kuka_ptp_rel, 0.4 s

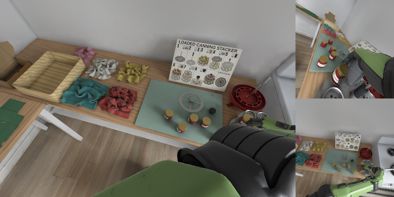R joints -50 62 35 74 49, 102 -619 154, 22 11 -97, 91 33 24, 45, tips 14 15 124, 23 76 126, 6 76 126, -10 43 55. Torso joints 880. Base. Head -25 57. Camera 113 -30 822, 49 -23 -84, -42 -91 0

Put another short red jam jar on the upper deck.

PTP_REL {A1 0.14, A2 -0.09, A3 -0.04, A4 -0.14, A5 -0.03}
GRIP(52.0)
SET_thumb({thumb_x -1.6, thumb_y -19.2, thumb_z 2.2})
SET_index({index_x 1.2, index_y 11.0, index_z 1.2})
SET_middle({middle_x 0.0, middle_y 9.7, middle_z 2.2})
